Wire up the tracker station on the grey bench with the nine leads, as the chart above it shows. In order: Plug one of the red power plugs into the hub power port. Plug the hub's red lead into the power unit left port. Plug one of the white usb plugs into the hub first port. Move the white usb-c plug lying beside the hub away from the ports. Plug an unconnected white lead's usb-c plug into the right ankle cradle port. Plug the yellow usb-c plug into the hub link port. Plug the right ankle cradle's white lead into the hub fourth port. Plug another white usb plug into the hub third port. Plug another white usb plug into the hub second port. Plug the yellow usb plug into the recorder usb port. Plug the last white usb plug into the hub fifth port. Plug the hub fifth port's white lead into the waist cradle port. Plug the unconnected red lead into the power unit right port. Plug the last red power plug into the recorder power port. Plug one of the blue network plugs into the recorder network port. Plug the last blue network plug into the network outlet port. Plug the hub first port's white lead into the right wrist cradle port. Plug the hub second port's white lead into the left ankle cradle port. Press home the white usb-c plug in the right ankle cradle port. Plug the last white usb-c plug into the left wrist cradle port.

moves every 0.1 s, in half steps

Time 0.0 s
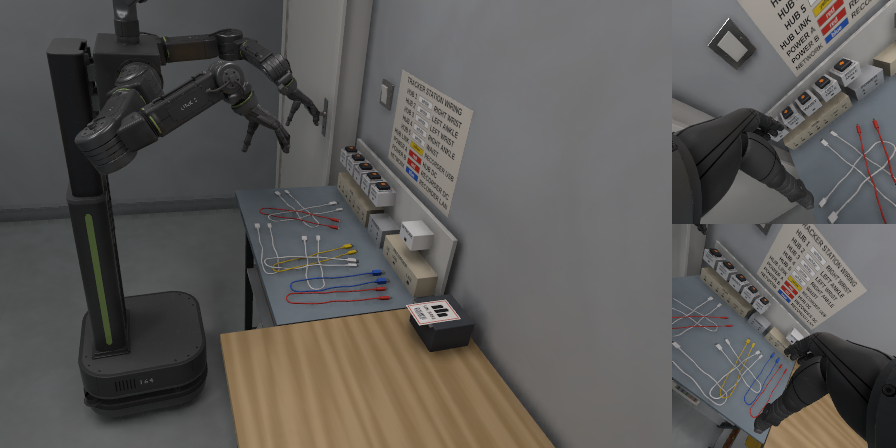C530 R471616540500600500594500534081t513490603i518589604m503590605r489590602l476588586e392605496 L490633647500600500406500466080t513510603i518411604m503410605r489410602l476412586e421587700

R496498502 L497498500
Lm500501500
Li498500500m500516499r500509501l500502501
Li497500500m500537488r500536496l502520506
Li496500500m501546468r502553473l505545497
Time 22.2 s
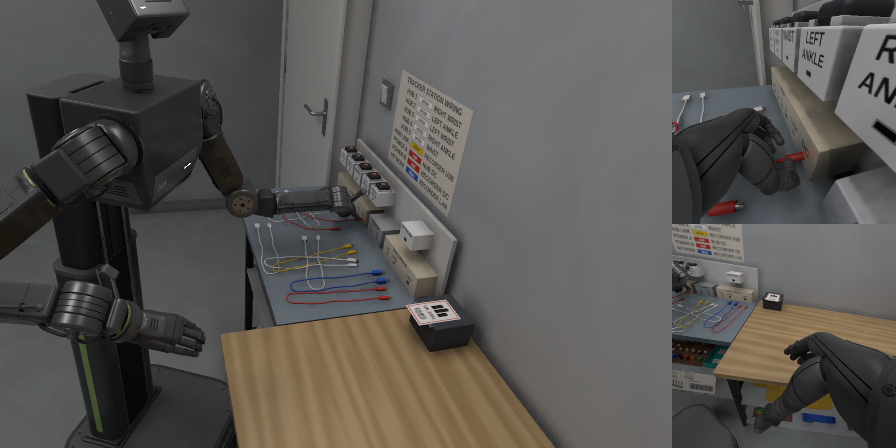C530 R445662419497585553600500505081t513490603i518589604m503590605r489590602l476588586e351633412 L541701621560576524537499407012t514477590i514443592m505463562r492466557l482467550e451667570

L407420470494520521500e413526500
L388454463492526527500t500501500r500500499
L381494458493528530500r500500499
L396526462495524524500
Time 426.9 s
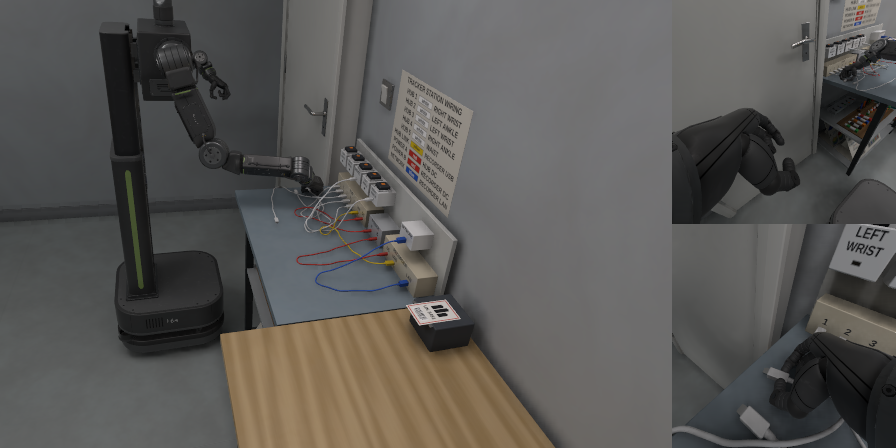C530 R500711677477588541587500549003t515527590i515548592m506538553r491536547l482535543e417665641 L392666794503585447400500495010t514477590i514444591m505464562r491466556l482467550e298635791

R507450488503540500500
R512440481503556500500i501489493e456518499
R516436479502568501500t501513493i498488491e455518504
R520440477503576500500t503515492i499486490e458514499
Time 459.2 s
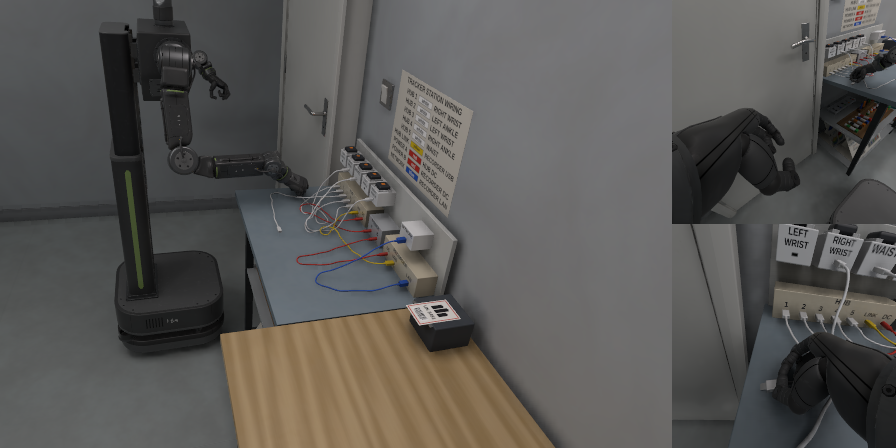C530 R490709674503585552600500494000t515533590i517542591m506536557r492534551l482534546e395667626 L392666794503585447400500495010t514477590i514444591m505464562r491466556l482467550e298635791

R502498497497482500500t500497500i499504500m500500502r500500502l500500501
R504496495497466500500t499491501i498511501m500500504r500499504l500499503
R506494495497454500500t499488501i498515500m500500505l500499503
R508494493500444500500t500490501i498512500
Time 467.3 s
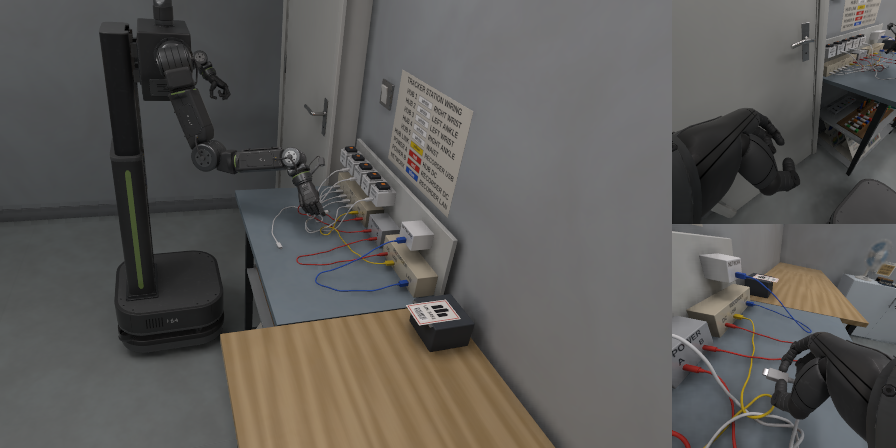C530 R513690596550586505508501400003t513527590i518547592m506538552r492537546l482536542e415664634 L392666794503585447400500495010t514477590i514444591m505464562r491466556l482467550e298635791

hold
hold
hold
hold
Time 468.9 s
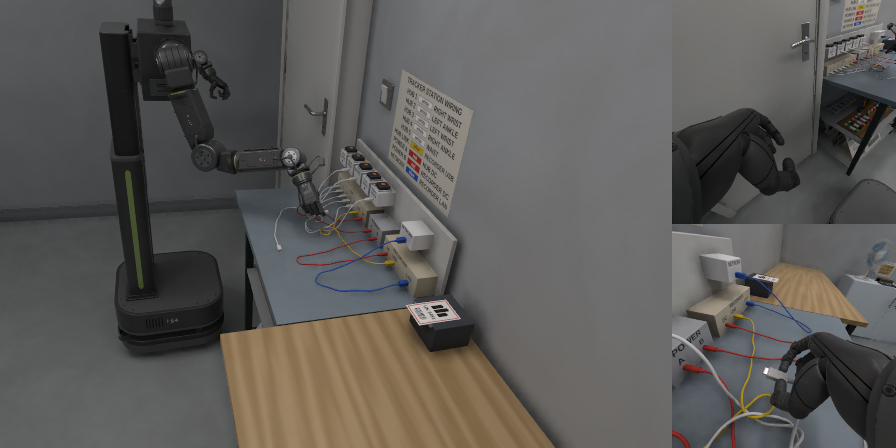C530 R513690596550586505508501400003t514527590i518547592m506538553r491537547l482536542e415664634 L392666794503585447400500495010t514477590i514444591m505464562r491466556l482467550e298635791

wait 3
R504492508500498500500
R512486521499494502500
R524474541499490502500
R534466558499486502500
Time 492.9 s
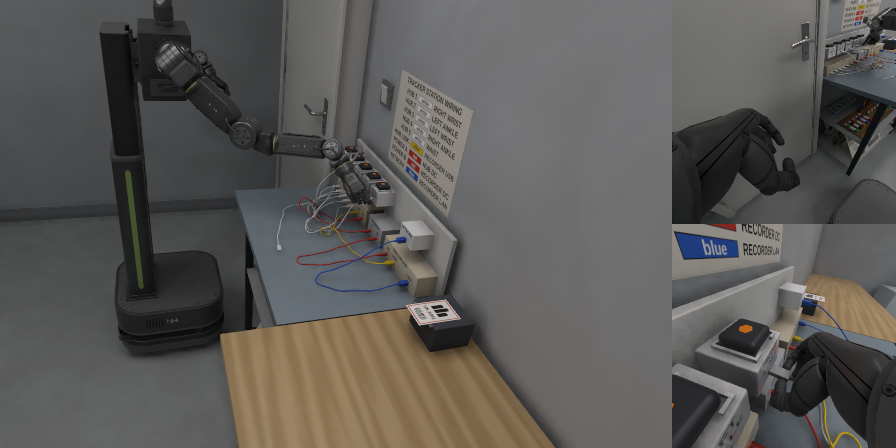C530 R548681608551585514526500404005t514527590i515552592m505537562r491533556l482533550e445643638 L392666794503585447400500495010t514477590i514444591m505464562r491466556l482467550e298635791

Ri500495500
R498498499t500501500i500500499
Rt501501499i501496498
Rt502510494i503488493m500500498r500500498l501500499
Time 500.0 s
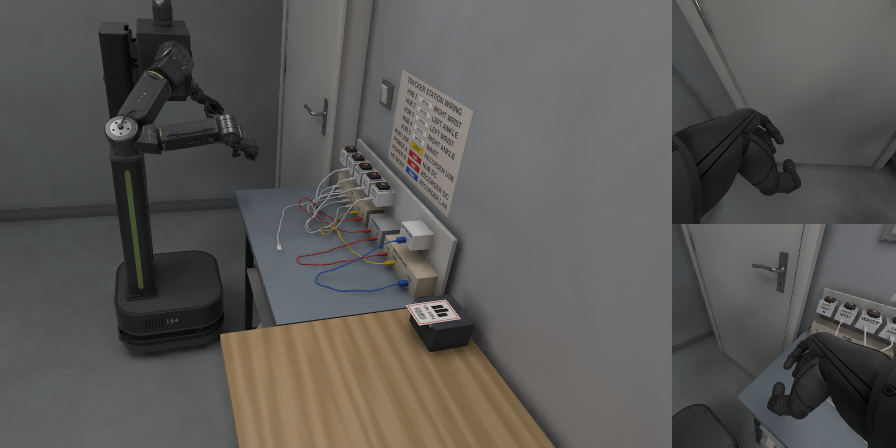C530 R442666643471585545584499555011t514522591i515556591m505536562r492534555l482533550e365637592 L385691806533587465428500431013t514479590i514442591m505464562r491466556l482467550e297648759

hold
hold
B500498499
B500492496
B500482493
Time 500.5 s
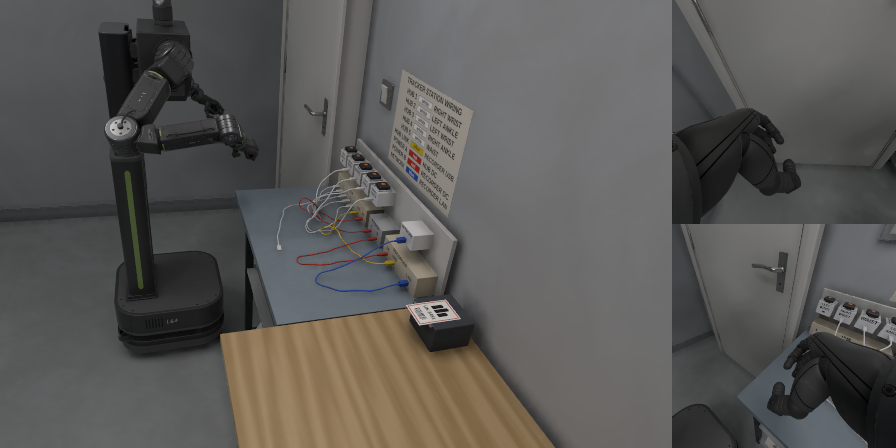C530 R442665642472585545584500554011t514522591i515556591m505536562r492534555l482533550e365637590 L386691806533587464427500431013t514479590i514442591m505464562r491466556l482467550e297648758

B500472489
B500463484
B499455480
B499448478
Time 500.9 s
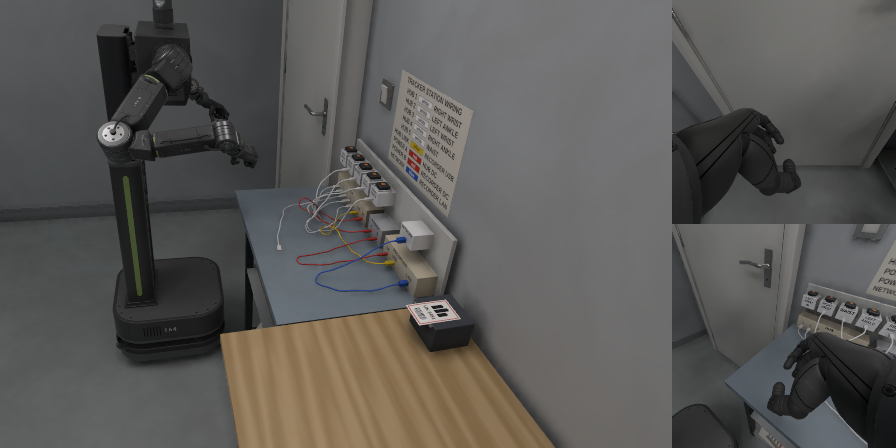C530 R444666624473585546586500551011t514522591i515556591m505536562r492534555l482533550e364637576 L395691790532587463425500434013t514479590i514442591m505464562r491466556l482467550e304648747

B499442476
B499438474
B499435472
B498433471
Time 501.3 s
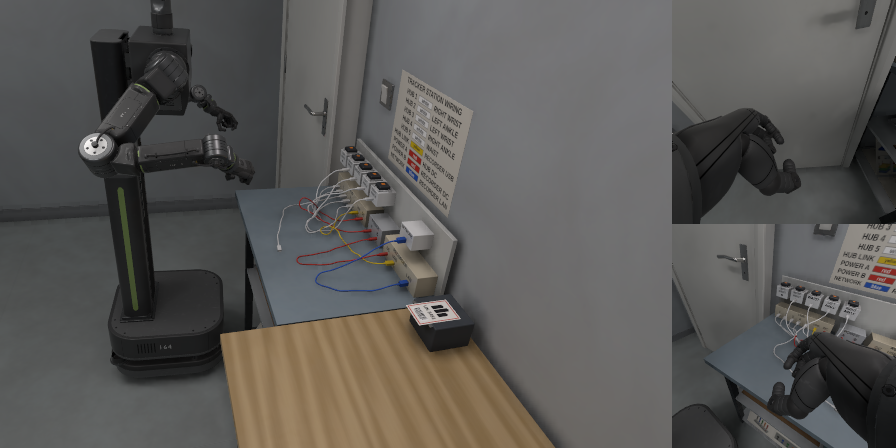C530 R445666597476585547589500545011t514522591i515556591m505536562r492534555l482533550e362637551 L407691766529587461420500439013t514479590i514442591m505464562r491466556l482467550e315648726

B498432471
B499433472
B499435473
B499440474
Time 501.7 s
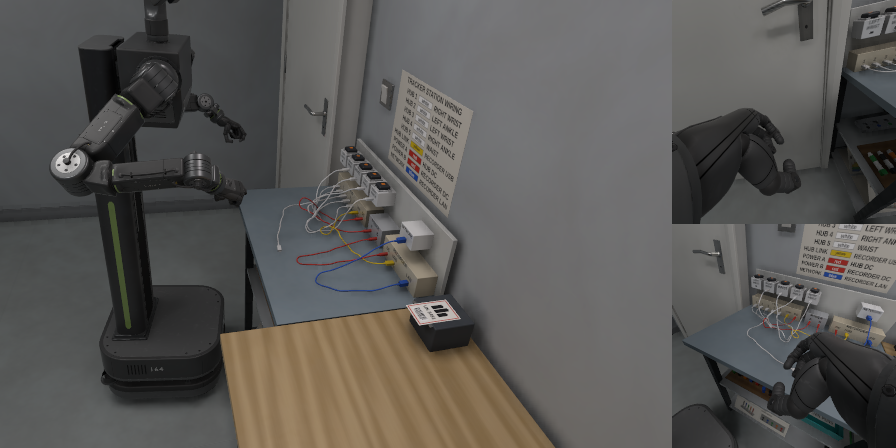C530 R444666558481585550593499537011t514522591i515556591m505536562r492534555l482533550e358637524 L422691730526588459415500447013t514479590i514442591m505464562r491466556l482467550e325648702

B499445477
B499452480
B499459483
B500468486
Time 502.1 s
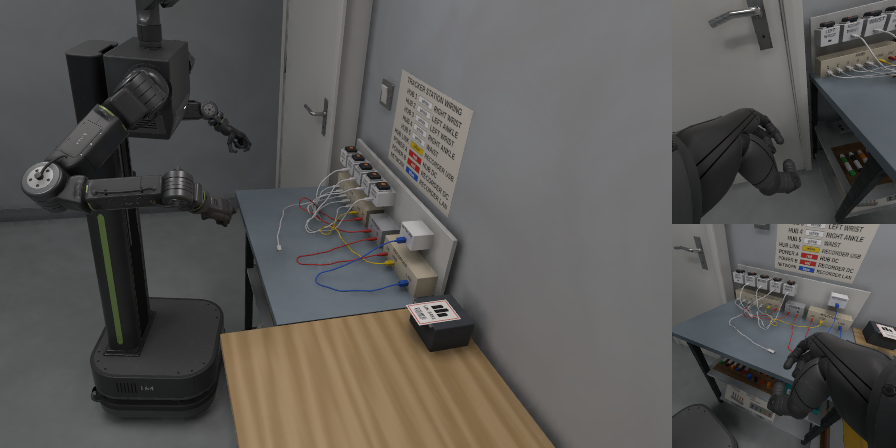C530 R442666535484585551595499531011t514522591i515556591m505536562r492534555l482533550e353637504 L429690708523588458412500452013t514479590i514442591m505464562r491466556l482467550e332648684

B500476490
B500486494
B500494497
B503493496
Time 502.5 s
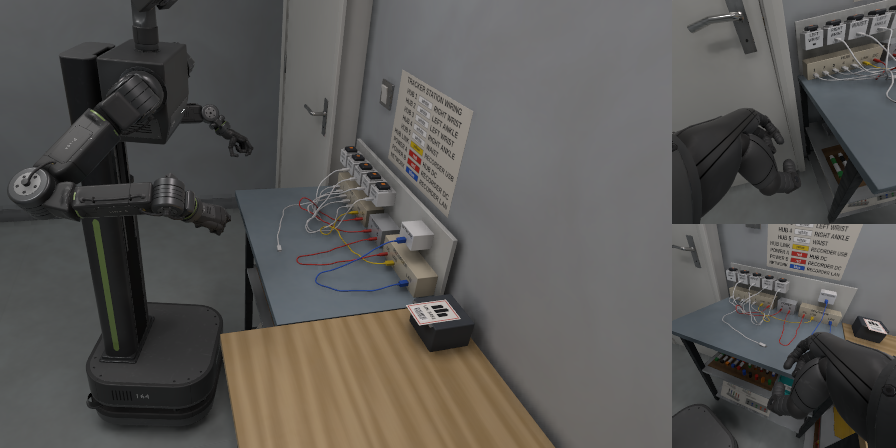C530 R440666524485585551596499529011t514522591i515556591m505536562r492534555l482533550e351637498 L432690698522588457411500454013t514479590i514442591m505464562r491466556l482467550e334648678

B507485493
B511474488
B514465484
B517456480
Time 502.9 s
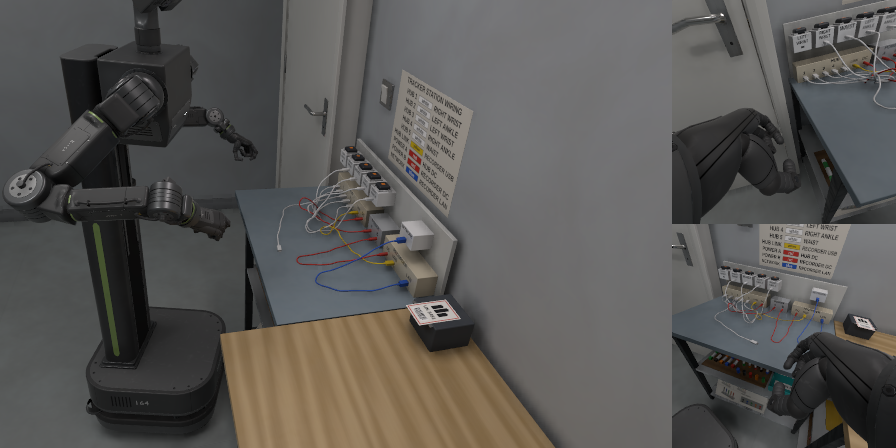C530 R442665514487585551597499526011t514522591i515556591m505536562r492534555l482533550e353637489 L439691687521587456410500457013t514479590i514442591m505464562r491466556l482467550e340648669

B520449477
B523443474
B524439472
B525436470
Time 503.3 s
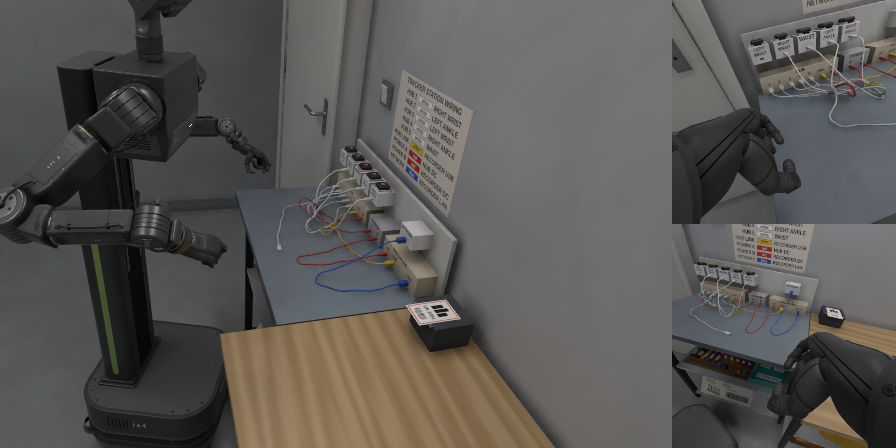C530 R445666486491585552598499519011t514522591i515556591m505536562r492534555l482533550e354637468 L455691659518587455407500464013t514479590i514442591m505464562r491466556l482467550e355648648

B526434469
B526434469
B525436470
B524439472
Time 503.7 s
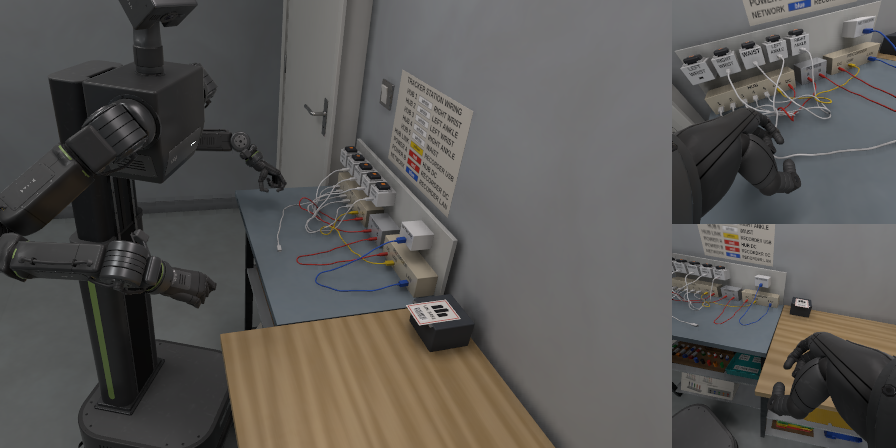C530 R445666452495585553600500510011t514522591i515556591m505536562r492534555l482533550e353637442 L471691623513588453404500472013t514479590i514442591m505464562r491466556l482467550e370648623

B522443474
B520449477
B517457480
B515465484
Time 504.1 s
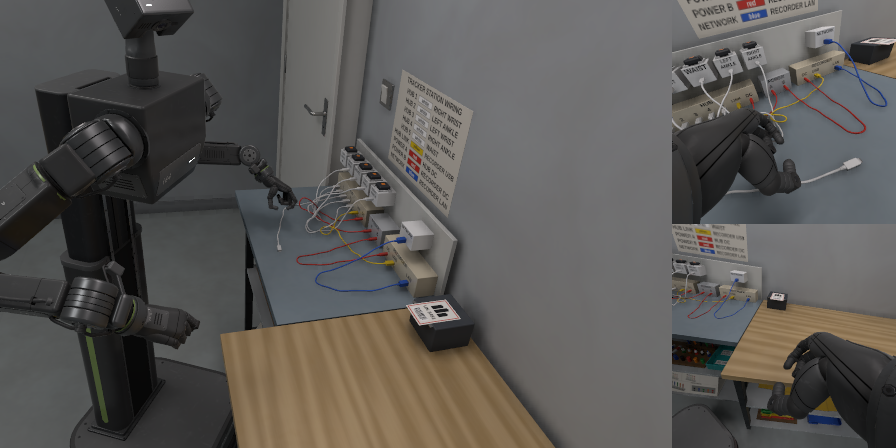C530 R443666425499585553600499503011t514522591i515556591m505536562r492534555l482533550e351637423 L481690594510588453402500479013t514479590i514442591m505464562r491466556l482467550e380648601

B511474488
B507483492
hold
hold
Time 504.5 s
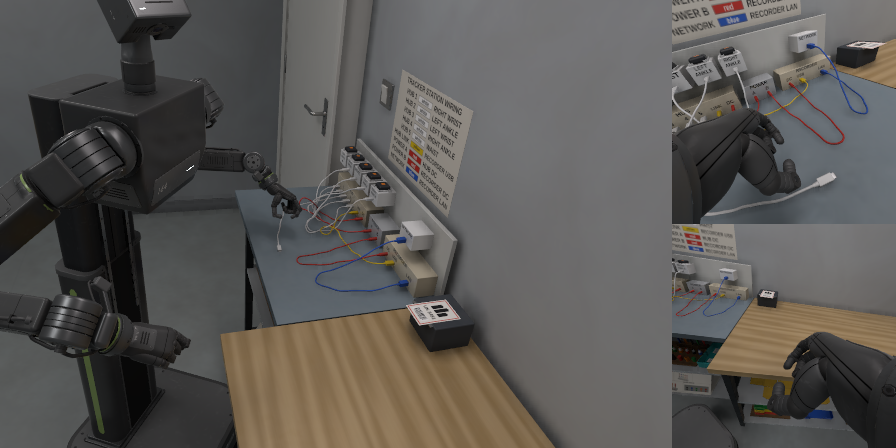C530 R442666415500585553600500500011t514522591i515556591m505536562r492534555l482533550e350637415 L484691584509588453402500481013t514479590i514442591m505464562r491466556l482467550e384648593

hold
hold
hold
hold
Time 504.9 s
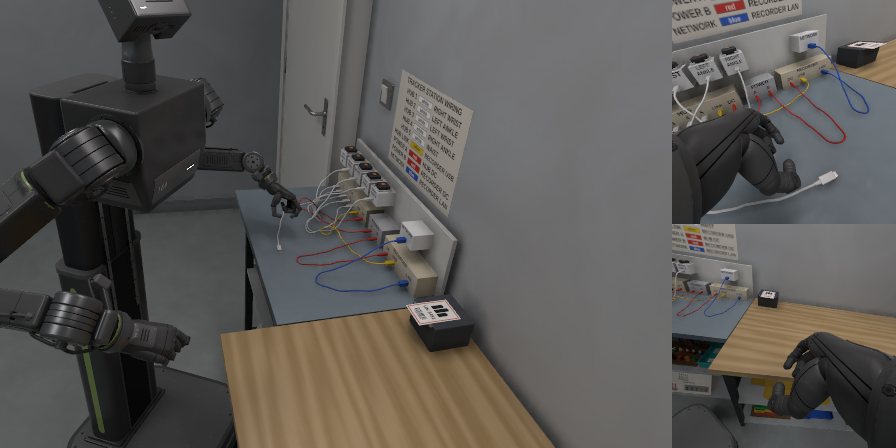C530 R442666417500585553600499501011t514522591i515556591m505536562r492534555l482533550e350637416 L484691585509587452402500481013t514479590i514442591m505464562r491466556l482467550e384648593

hold
hold
hold
L497512490
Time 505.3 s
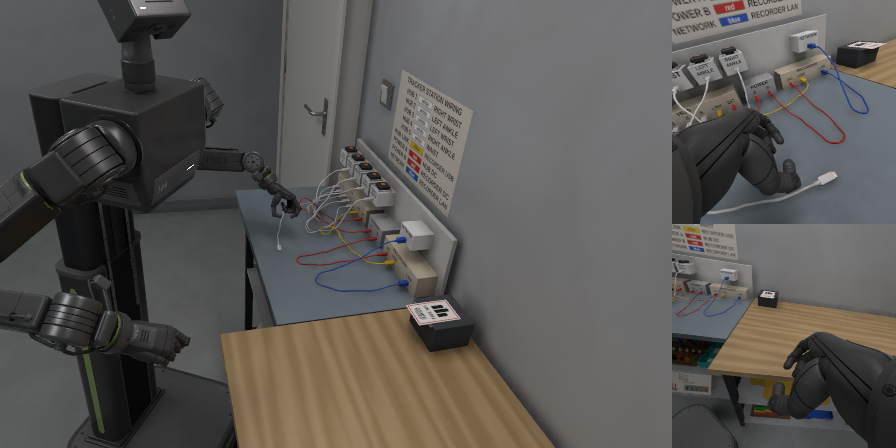C530 R442666416500585553600499501011t514522591i515556591m505536562r492534555l482533550e350637415 L484691585509587452402500481013t514479590i514442591m505464562r491466556l482467550e384648593

L494528478
L490554457e493506480
L485574444e492506481
L483584442500502500500e494504485
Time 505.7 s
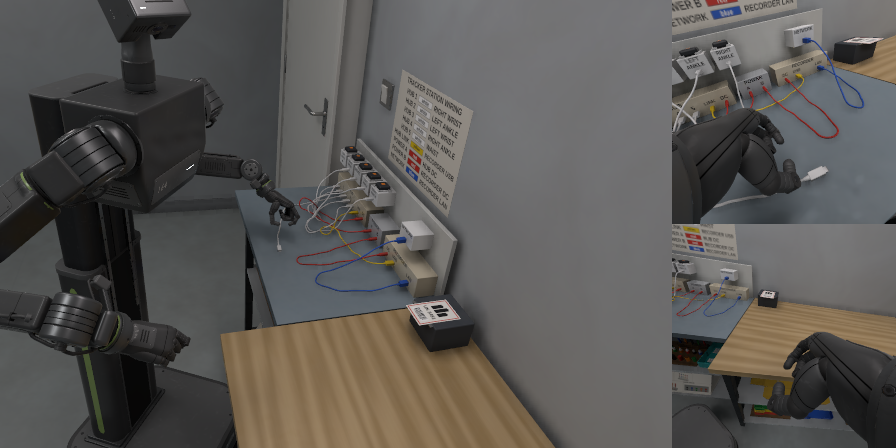C530 R442666416500585553600499501011t514522591i515556591m505536562r492534555l482533550e350637415 L483697580509587452402500481013t514479590i514442591m505464562r491466556l482467550e383649590

L484584451e500502497
L490570467e505502504
L494556481e506504505
L497538490e506504502
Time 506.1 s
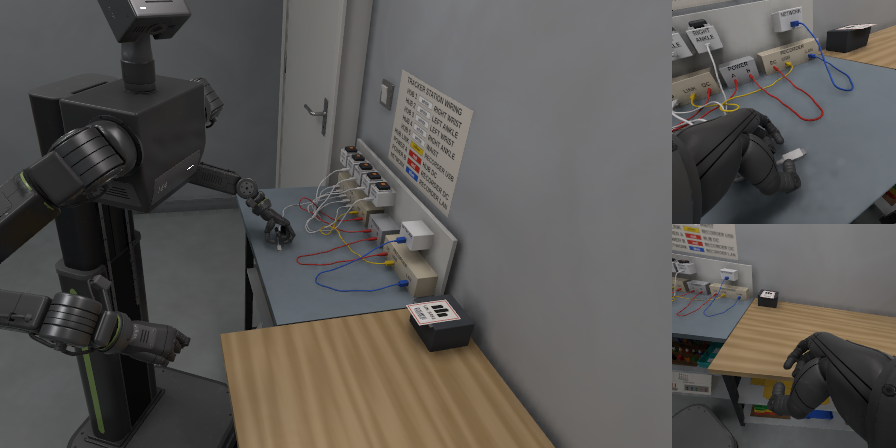C530 R442666416500585553600499501011t514522591i515556591m505536562r492534555l482533550e350637415 L481708573509587452402500482013t514479590i514442591m505464562r491466556l482467550e383650590

L500524497
hold
hold
hold
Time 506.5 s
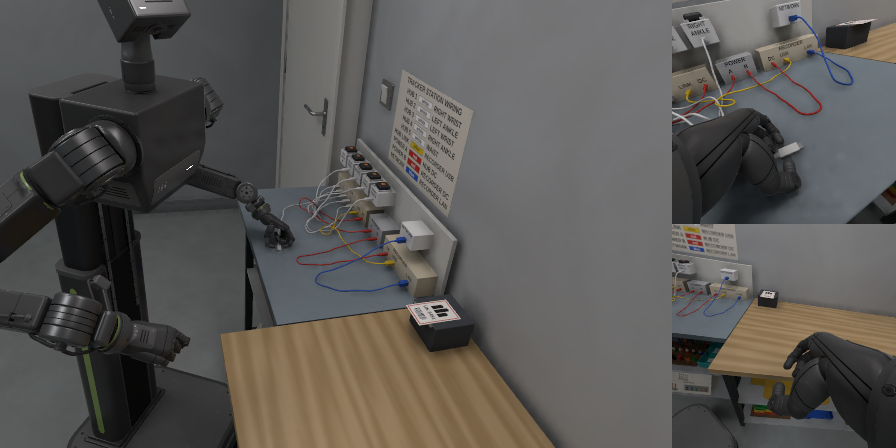C530 R442666416500585553600499501011t514522591i515556591m505536562r492534555l482533550e350637415 L481711573509587452402500482013t514479590i515442591m505464562r491466556l482467550e384650590

Lt500497500i500502500
Lt500495500i500505500
L500502500
Li500504500
Li501504501
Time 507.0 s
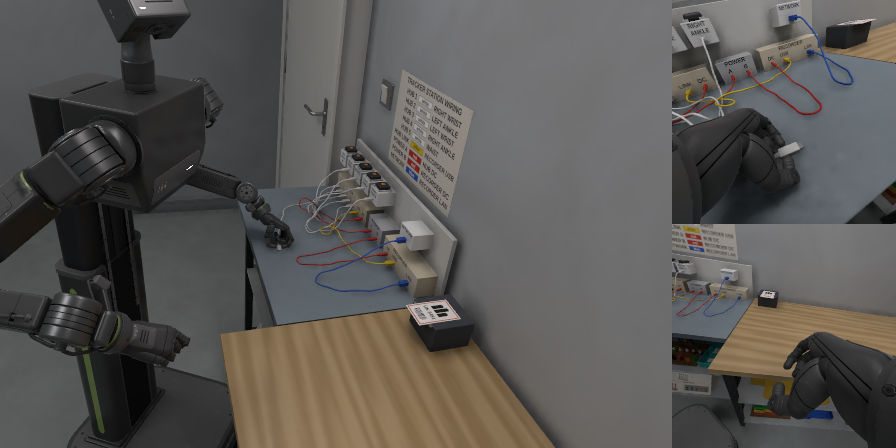C530 R442666416500585553600499501011t514522591i515556591m505536562r492534555l482533550e350637416 L481711573509587452402500482007t515475590i515446591m505464562r491466556l482467550e384650590

Li501504501
Lt499498500i500505500
Lt500497500i500505500
Lt500499500i500503500
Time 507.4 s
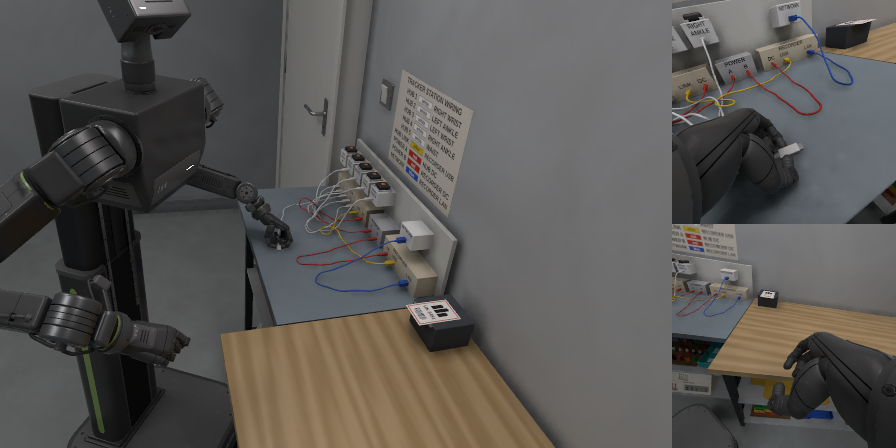C530 R442666416500585553600499501011t514522591i515556591m505536562r492534555l482533550e350637416 L481711573509587452402500482003t515473590i515451592m505464562r491466556l482467550e384650590

Lt500498499i500504498r500500499
Lt501493496i502507495m500500498r500500497l501500498
Lt501489494i502510493m500500497
Lt501492496i502508495l501500498
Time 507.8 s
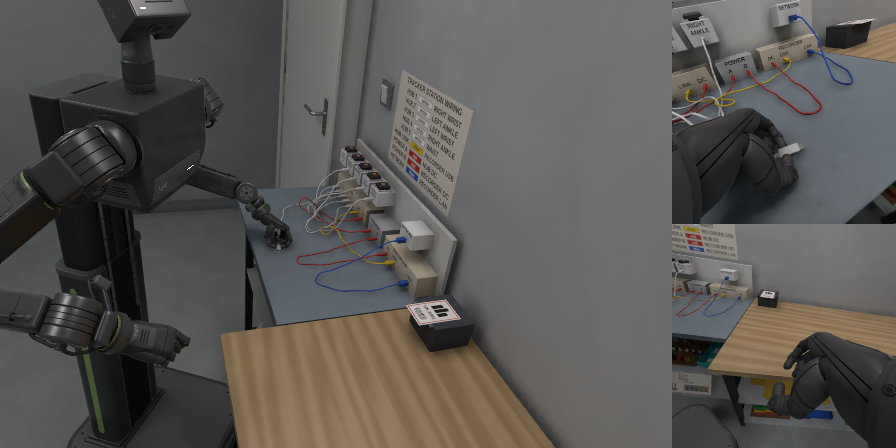C530 R442666416500585553600499501011t514522591i515556591m505536562r492534555l482533550e350637415 L481711573509587452402500482002t515473590i516452591m505464560r491466554l482467548e384650590

Lt500494498i501506498m500500497r500500498l501500498
Lt500495498i501505498r500500498
Lt500496499m501500497r500500498l500500498
Lt501494498i501506497r500500498l500500498
